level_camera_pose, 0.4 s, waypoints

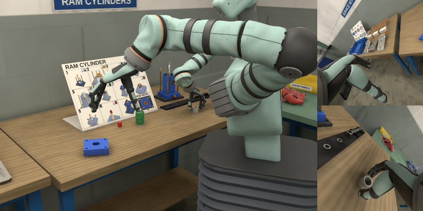R 189 552 1562, 0 100 0, 86 0 51, 48, tips 13 9 105, 18 69 106, 4 69 106. L -99 267 754, 0 100 0, 100 0 2, 81, tips 13 10 103, 18 -89 104, 3 -90 105. Base. Camera 576, 0 33 94, 100 -1 0
R547638641500600500586500551048t500500500i500500500m500500500 L475567439500600500600500502081t500500500i500500500m500500500 B500500500

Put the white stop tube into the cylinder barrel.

R547638641500600500586500551025t500512500i500488500m500488500
